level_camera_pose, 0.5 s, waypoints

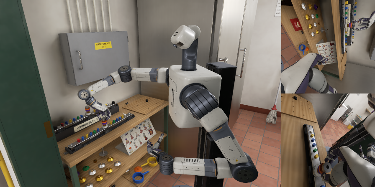R -286 558 1056, 0 100 0, 99 0 15, 32, tips 15 23 124, 24 71 126, 6 70 125, -10 43 59, -22 41 54. L 62 609 859, 23 -26 94, 66 -66 -34, 96, tips 15 12 123, 21 -106 124, 4 -106 125, -13 -107 122, -28 -104 102. Base. Camera 662, -2 34 94, 100 4 0
R428640514500600500599500515032t500500500i500500500m500500500r500500500l500500500 L516652465523474594566434466096t500500500i500500500m500500500r500500500l500500500 B500500500

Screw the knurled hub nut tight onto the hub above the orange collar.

R428639514500600501529499596032r500498507l501498505
